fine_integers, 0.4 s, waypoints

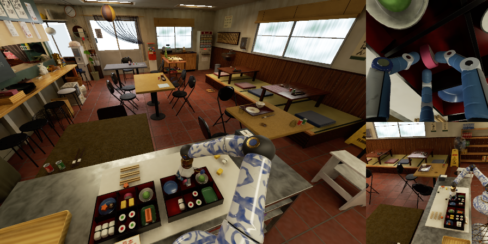R 502 -59 844, 7 0 -100, -47 88 -3, 29, tips 0 -23 146, 20 11 146, -20 11 147. Base. Camera 24 122 1597, 79 -27 -55, -32 -95 0
50205,-5878,84367,-7524,29787,-278,2945,0,-2250,14641,2007,1143,14643,-1967,1108,14662,0,0,0

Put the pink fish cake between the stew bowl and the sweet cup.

49914,-6183,88072,-2159,31247,-72,2673,0,-2055,14641,1808,1042,14643,-1667,1009,14662,0,12,0
